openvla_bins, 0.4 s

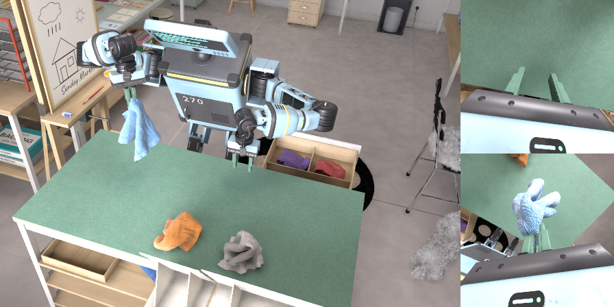R -346 -176 1508, 3 85 53, -89 26 -37, 7. L 47 49 1621, -3 79 62, -95 -21 22, 48. Base. Camera 2019, 4 -78 -63

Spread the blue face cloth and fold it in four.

130 132 128 124 171 163 17 128 128 128 128 128 128 112 128 128 128
